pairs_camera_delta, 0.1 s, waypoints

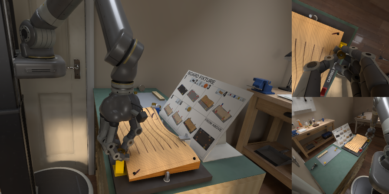R -79 151 521, -9 95 31, -80 12 -59, 16, tips 0 -18 174, 30 11 177, 0 21 179, -30 -8 171. Base. Camera 407, 9 -94 -32

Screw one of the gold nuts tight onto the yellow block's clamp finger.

position x=-1 y=+0 z=-1 rotation rx=+0.1 ry=-0.2 rz=-0.1 grip=+6 thumb thumb_x=+0 thumb_y=-4 thumb_z=+0 index index_x=+0 index_y=+6 index_z=+0 middle middle_x=+0 middle_y=+4 middle_z=+0 ring ring_x=+0 ring_y=+4 ring_z=+1 | base forward=+0 left=+0 turn_left=+0.0
